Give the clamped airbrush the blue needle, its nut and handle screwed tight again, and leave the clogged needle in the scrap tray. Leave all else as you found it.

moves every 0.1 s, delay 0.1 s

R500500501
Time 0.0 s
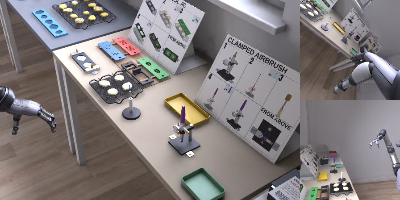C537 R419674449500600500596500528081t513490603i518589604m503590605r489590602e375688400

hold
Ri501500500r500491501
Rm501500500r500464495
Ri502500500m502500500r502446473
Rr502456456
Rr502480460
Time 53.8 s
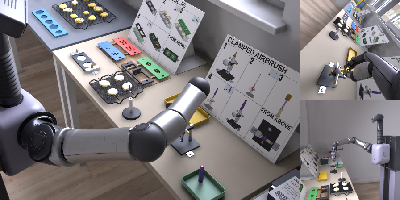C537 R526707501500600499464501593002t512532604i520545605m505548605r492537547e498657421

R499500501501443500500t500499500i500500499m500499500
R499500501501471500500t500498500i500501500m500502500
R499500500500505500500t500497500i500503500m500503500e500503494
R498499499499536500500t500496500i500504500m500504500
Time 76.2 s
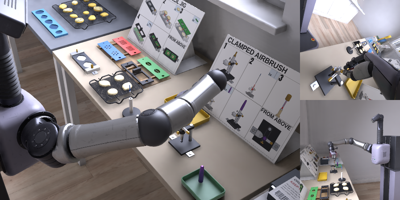C537 R526706501500600501425499566002t513532604i519543605m505549605r492536547e500657430

hold
hold
hold
R499490501
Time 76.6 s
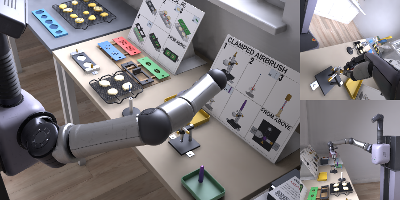C537 R526706501500600500425499566001t513532604i519543605m505549605r492536547e500657431

R499481501
R499475501500504500500
R499475500500511500500
R499478498500522500500
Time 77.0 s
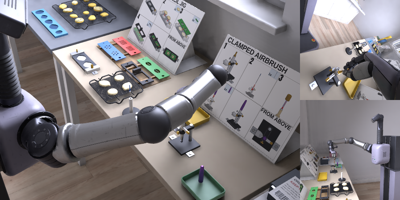C537 R526700501500600500426500568001t513532604i519543605m505548605r492536547e499654430

R501481494500532500500e492495467
R503488485500539500500t498504499i500500499m500496499
R505495477500543500500m500496498r500499501
R507500471500544500500t498505499m500495498
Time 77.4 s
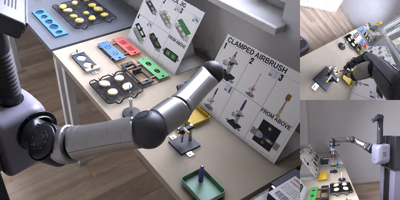C537 R527695498500600500457500590002t513531604i519543604m505549605r492536547e495653417

R507502469500544500500t499507498i500499500
R507503469500544500500r500500499e483520454
R507504470501544500500t499508497i500498500m499494497r500501499e486531459
R508504470501544500500e489541465
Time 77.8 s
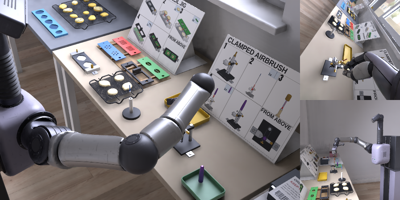C537 R530696487500600499508501600002t512531604i519543604m505549605r492535548e490659400

R509503469500545500500e490544471
R509503468500545500500e491540479
R510503468500546500500
R509503468500546500500
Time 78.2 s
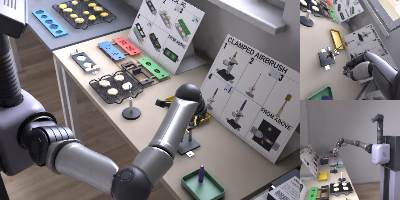C537 R533698476500600500557500582000t513532604i520542604m504549605r492536547e486673392

R509502468500545500500
R509503468499545500500
R509504468499545500500
R509506468499545500500
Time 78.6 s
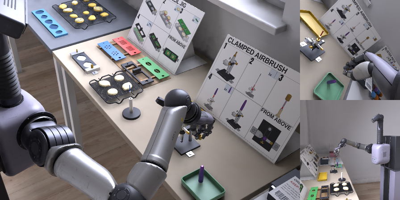C537 R536699465500600501591500541000t513532604i520542604m504549605r492536547e484679390

R509508468499545500500
R509514468499545500500
R509521469499544500500
R508533473499539500500
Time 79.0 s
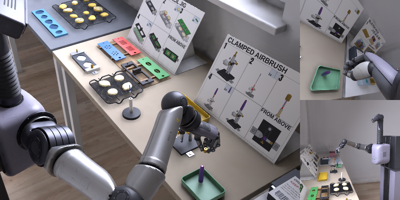C537 R539703454500600501599500489000t513532604i520542604m504549605r492536547e484679390

R506542478499531500500t499506499m500493497
R503541486499519500500t499505499i499500500m500494497
R501532493t499503499i500501500m501496498r500499501
R500519498500503500500t500503499r500499502
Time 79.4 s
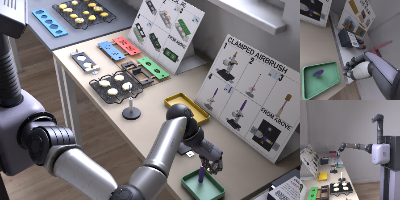C537 R541716447500600500590500457001t512532605i519542604m505548605r492536547e484680390

R499508500500501500500
R499502501t500505498
R499500501t499506498
hold
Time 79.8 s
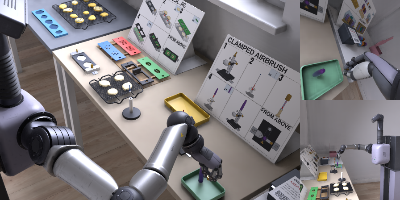C537 R541719446500600500589500455002t513531605i520543604m506549605r492535549e484680390

Rm499495498
hold
hold
hold
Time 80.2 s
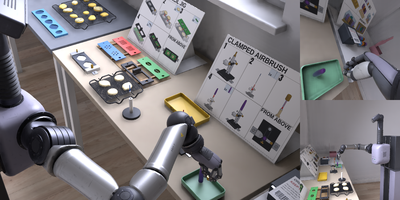C537 R541719446500600500589500455002t513532604i520543604m505549605r492535549e484680390

hold
R500499501
hold
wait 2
R499509502
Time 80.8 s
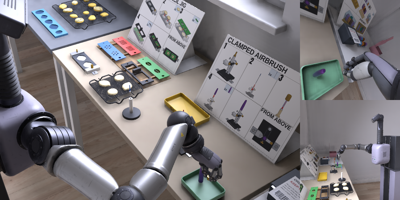C537 R542719446500600500589500455002t513532604i520543604m505549605r492535549e484680390

R499519502
R500530503
R500536503
R500537502
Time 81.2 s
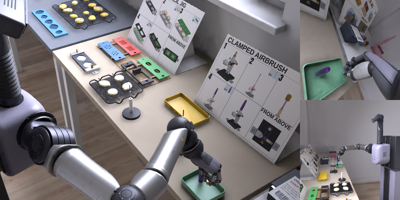C537 R542728447500600500589500455002t513532604i520543604m505549605r492535549e485680390

R500532501
R499523501
R499514501
R499507501
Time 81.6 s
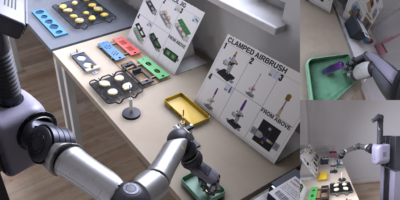C537 R542737447500600500589500455002t513532604i520543604m505549605r492535549e486679391

Rt499503499m500496499
Rt500501500m500499500
Rt500499500i500501500m500501500
Rt500498500i500503500m500502500
Rt500497500i500504500m500504500
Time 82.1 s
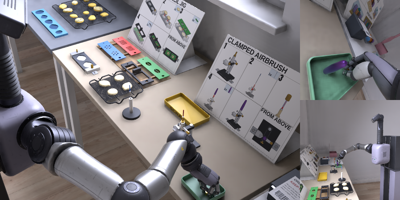C537 R542738447500600500589500455004t513530605i520543604m505549605r492535549e486679392

Rt500496500i500505500m500505500
Rt500493500i500509501m500508500r500499503
Ri500509501m500508500r500499504
Rr500499505
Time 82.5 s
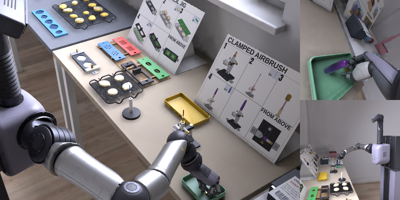C537 R542738448500600500589500455016t513525605i520551605m505556605r492535550e486679392

hold
Rm500501500r500500502
Rr500500501
Rr500500501
Rm501500500
hold
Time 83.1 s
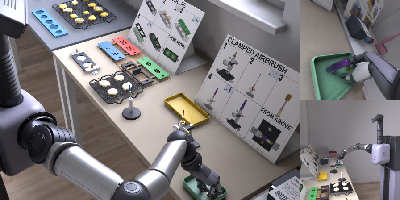C537 R542738447500600500589500455022t513522605i520556605m506559605r492534555e486679392

Rm500499500
Rm500497500
R499495501
R499487500m500498500
R499475500
R499464500
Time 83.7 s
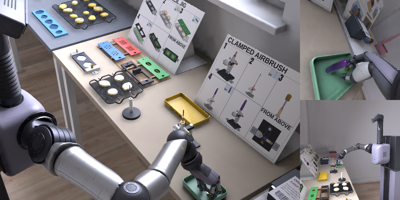C537 R542736447500600500589500455021t513522605i520556605m506556605r492534555e485679391

R500457501
R500456501
R499462501
R499471500
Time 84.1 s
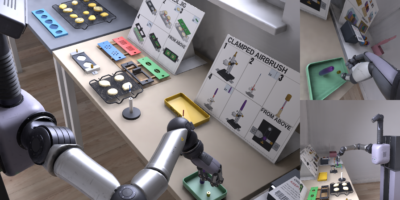C537 R542722448500600501589500455021t513522605i520556605m506556605r492534555e485679390

R499481500
R499490500
hold
R500498501
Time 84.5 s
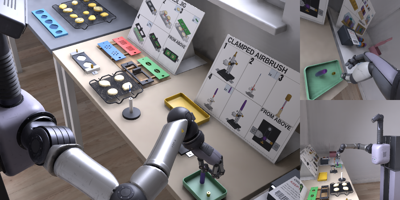C537 R542716447500600500589500455021t513522605i520556605m506556605r492534555e485679390

hold
hold
Ri500501500
Rt500497501i500505502m499497498
Rt499487502i498516502m499487488
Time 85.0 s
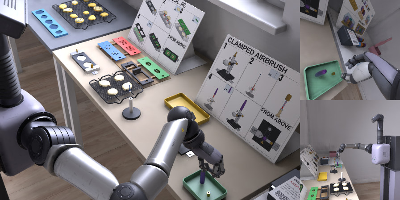C537 R542716447500600500589500455021t513522605i520556605m506556605r492534555e485678390

Rt500476500i496525500m499482475
Rt500472498i496527497m500485466
Rt500478497i495518497m501493471
Rm501498485
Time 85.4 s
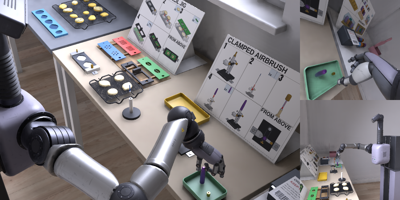C537 R542716447500600500589500455051t513497605i516584606m504537574r492534555e485678390

Rm500499495
Rm500500497
R499497501t500503501i499496501
R499488501t500509500i499490497
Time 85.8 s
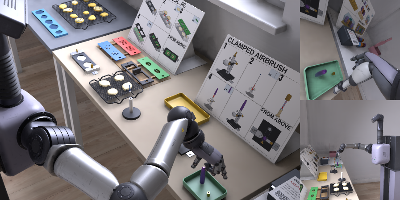C537 R542716447500600500589500455059t512490603i513586605m505536563r492534555e485678391

R499476503500499500500t500511497i499488492
R497463509500495500500t500512492i500490489
R494456517500490500500t501512487i501491488
R492461525500485500500t501511489i501490493
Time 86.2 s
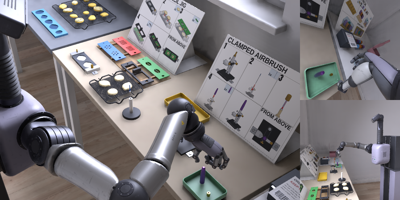C537 R541705450500600501592500460036t513505597i513571595m505536563r492534555e486674392

R490471531500481500500t501511493i501490496
R489483535500479500500t500510497i501490499
R489491536500478500500t501511499i501495500
R489496536500478500500t501508500i501495500e505490509
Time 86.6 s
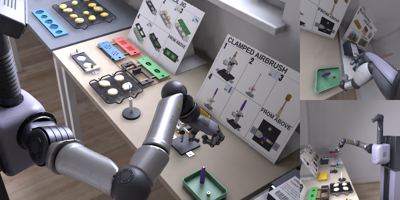C537 R538698461500600500598500482017t514518590i514559591m505536563r492534555e488667395

R489498536500478500500t500499500i500499500
R489499536500478500500t499497500i500496499m500500498r500500498
R489498536500478500500t500499500i500498500m500500499r500499500
R489498536501478500500t500503500r500500501
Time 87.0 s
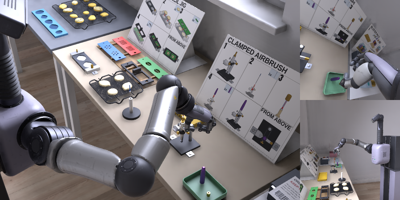C537 R534697473500600499600500509015t513519590i514556591m505536561r492534554e490663399

R489499536501478500500t501504500i500500501m500500501r500500501
R489499536501478500500t500502500i500498500
R489499536500478500500t501502500i500500501
R489498536500478500500t500501499i500498499
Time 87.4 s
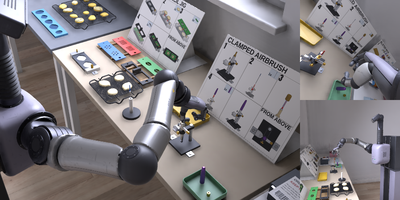C537 R531697485500600500594500534011t514523591i514555592m505536562r492534555e491658404

R489498536500478500500t500501500i500501500
R490499534501479500500
R491500531501480500500
R492505524501485500500
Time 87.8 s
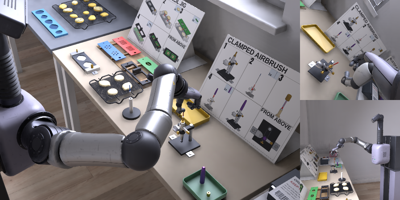C537 R528697497500600500582500557010t514523590i515556591m505536562r492534555e493654410

R494509516501490499500
R496509508
R498505503500498500500
R499501501
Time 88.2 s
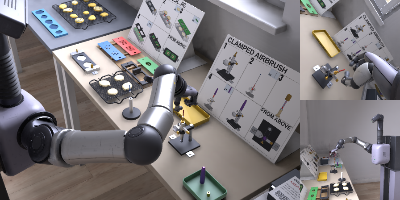C537 R526700501500600500577500564010t514523591i515556591m505536562r492534555e494654412

hold
hold
R499506501t500503500i500497500
R499512501t500502499i500498499m500500499r500500499
R499517501t500502500i500497500m500501500r499500500
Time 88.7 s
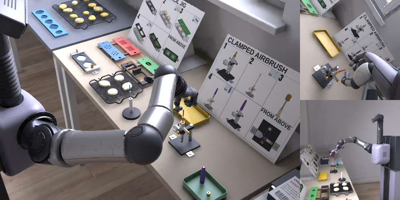C537 R526701501500600500577500564008t514525591i515555592m505536562r492534555e494654412

R500516500t500501499i500498499m500500499r500500499
R499511500t500501500i500499500m500500501r500500501
Ri500499500m500499500r501500500
Rm500500501r500500501
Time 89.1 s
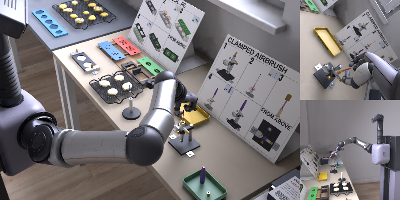C537 R526706501500600500577500564006t514526590i515553591m505536562r492534555e494656412

Ri500498500m500500499r500500499
Rt500502500i500497500m500501500r499500500
Rt500504500i500496500
Ri500496500m500500501r500500501
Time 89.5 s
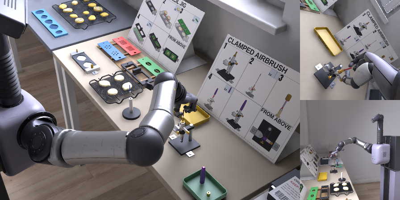C537 R526706501500600500577500564003t514528590i515550591m505537562r491534555e494656412

Rt500503500i500495500
Rt500502500i500495500
Rt500503500i500495500
Rt500503500i500496500
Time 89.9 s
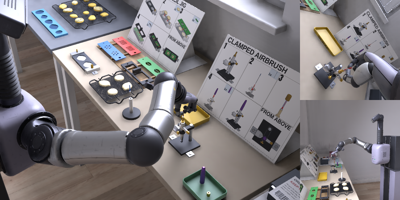C537 R526706501500600500577500564000t514531590i516545592m505536562r492534556e494656412

Rt500499500i500499500
Rt500501499i500498498m500500499r500500498
Rm500500498
Rt501503499i501497499m500500497r500500497
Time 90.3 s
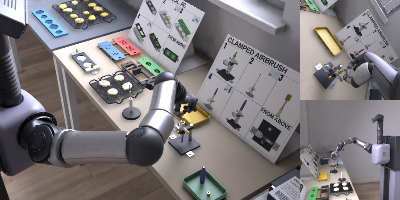C537 R526706501500600500577500564000t514531590i516544591m505536561r492534554e494656412

R499498500
R500492500m500500498r500500498
R500485501i500498499e500500499
R499474501r500501499
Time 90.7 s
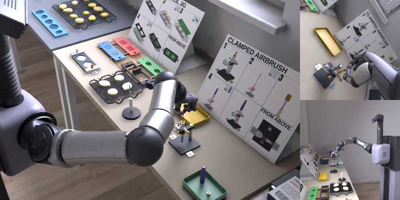C537 R527704501500600500577500564000t515531590i516544592m505536559r492534552e494655412

R499466500
R499459500
R499456500
R499455501
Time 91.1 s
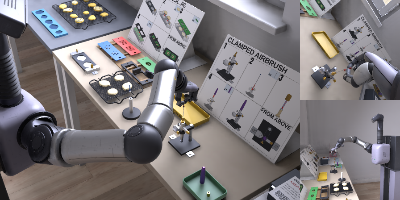C537 R527691501500600500577500564000t515531591i516544592m505536559r492535551e493652412

R499456503
R501462511498500497500
R504470523495501495500
R508484540493502491500e500476548
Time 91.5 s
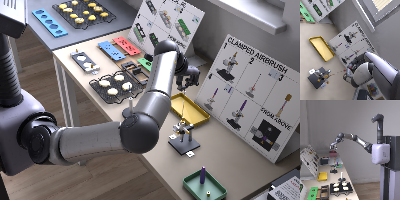C537 R527678504502600498577499564000t515531591i516544592m505536559r492535551e492645417

R511497554490503488500e500478564
R513506562489503487500
R514509565488503486500
R514511565489503486500
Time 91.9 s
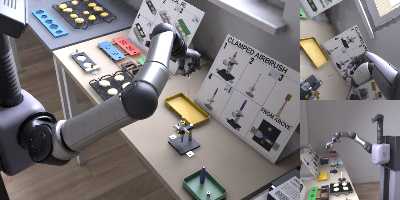C537 R533678523515598485579497561000t515531590i516544592m505536559r492535551e491638441

R513515562489503485500
R511527555491503487500
R509540544492502489500e490527559
R506550528e498528538
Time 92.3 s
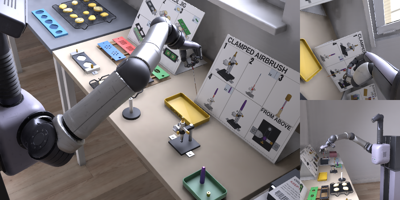C537 R537686542528592472580493559000t515531590i516544592m505536559r492535551e486643467

R503553514498501496500e503525520
R501545504
R499533500500500499500
R499518500
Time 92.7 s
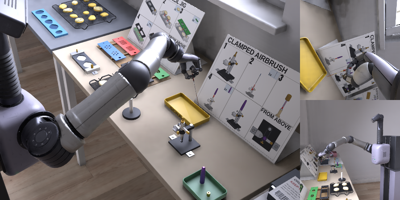C537 R538702546531590470581491559000t515531590i516544592m505536559r492535551e487650473

R499508500
hold
hold
hold
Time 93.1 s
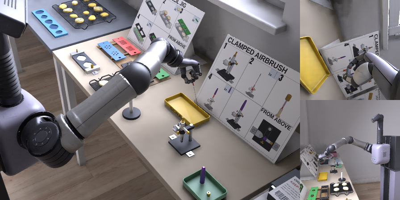C537 R538704546531590471580491559000t515531590i516544592m505536559r492535551e487650473

hold
hold
R498498499
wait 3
R499509500
R499519500499500500500
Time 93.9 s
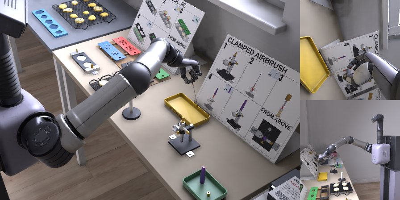C537 R538704546531590471580491559000t515531590i516544592m505536559r492535551e487650473

R498528501
R497529503
R495525507501501502500
R492521511504501504500
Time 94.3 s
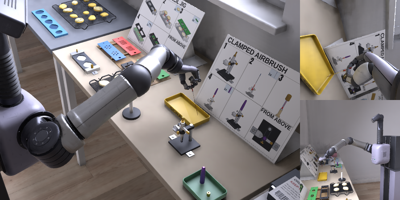C537 R538713546531590470580492559000t515531590i516544592m505536559r492535551e487654475

R489518516506501506500e501516508
R486519519508501508500
R486520521510501509500i500498499m500500499
R487522520510501509500
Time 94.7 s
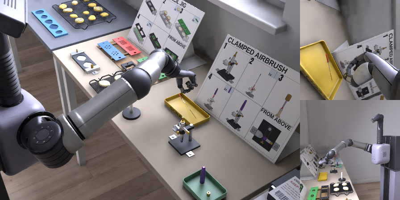C537 R534721552524594476582494557000t515533590i516543591m505536558r492535551e487660478

R488524518510502509500
R488526516510502509500t500502499
R490527514510501509500
R491528512510501509500
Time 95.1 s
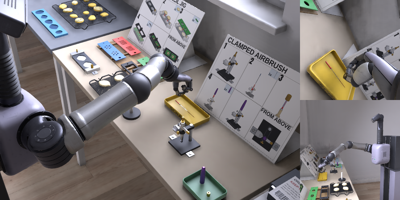C537 R530729558513598487584497555000t515533590i516542591m505536558r492535551e487666481

R494525509509501508500
R495522506507501507500
R497517504506501505500
R497514502505501504500
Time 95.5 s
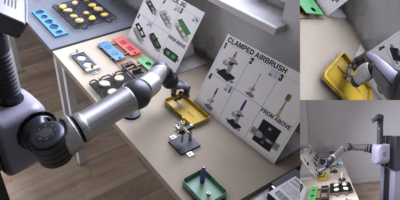C537 R528738562503600496584499554000t515533590i516542591m505536558r492535551e488671481

R498508501t500499500i500501500m500500501r500500501
Rt500497500i499506500m500500502r500499503
Rt500495500i499509500r500499504
Rt500494501m500500502
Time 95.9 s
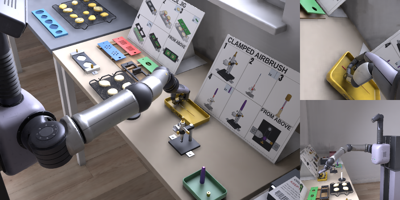C537 R527741562500600500585500553000t515532589i516546591m506536559r492534553e488672481

Rt500495501m500500502
Rt500496502
Rt500498501i500502501m500500502
Rt500501500
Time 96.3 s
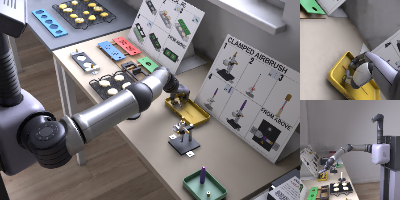C537 R527741562500600500585500553005t515526591i515552592m506536562r492534556e488672481

Rt500501500
Ri499501500
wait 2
R499489500t500497500i499504500e502497495
R499476500t500496500i499506500
R499459500i500504500
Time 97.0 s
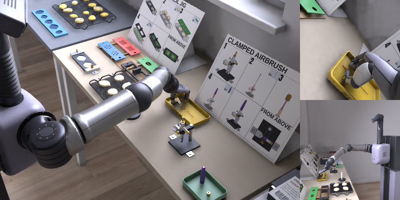C537 R527740562500600500585500553007t515526591i515554592m506536562r492534556e489671480

R499448500i500501500
R498440500i500499500
R497437499500498500500e499472491
R493438498500494500500e501474487
